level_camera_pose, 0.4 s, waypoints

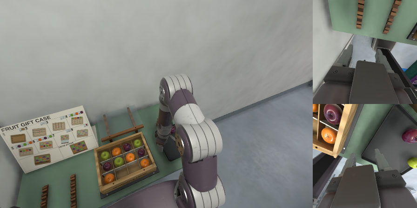R 40 773 402, 0 100 0, 44 0 90, 59. L -493 716 34, 0 100 0, 92 0 40, 70. Base. Camera 884, 0 72 69, 100 0 0
R510693351500600500544500590059 L377679258500600500592500540070 B500500500

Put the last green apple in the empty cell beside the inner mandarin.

R532695365500600501555500584062
